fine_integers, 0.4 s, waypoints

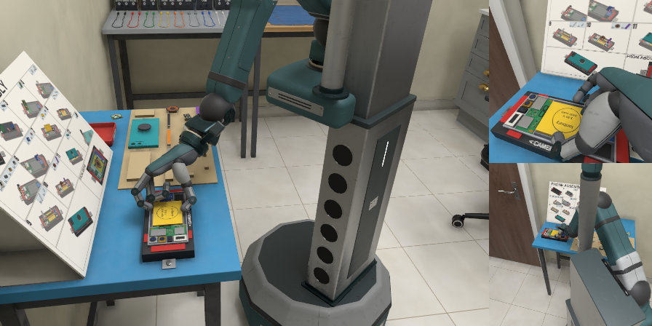R -23 654 31, -53 41 -74, 61 79 1, 35, tips 16 12 115, 16 79 109, 6 44 67. Base. Camera -570 1017 542, 58 -62 -53, -72 -70 3
-2310,65381,3103,-7724,-23008,-3133,3471,1604,1187,11534,1612,7876,10852,642,4440,6657,0,0,0

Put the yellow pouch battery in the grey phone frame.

-2278,65384,2824,-7739,-23034,-3156,4133,1338,527,11727,1616,7846,10799,644,4442,6657,0,0,-1
